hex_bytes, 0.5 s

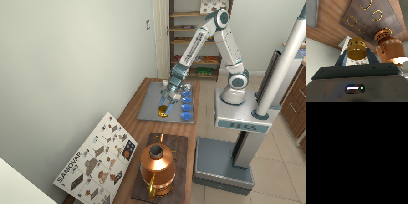R 13 549 640, -43 87 -26, 52 0 -86, 57. Camera 827, -5 61 79, 100 8 0

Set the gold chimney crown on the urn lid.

3D8C437D076079770A925
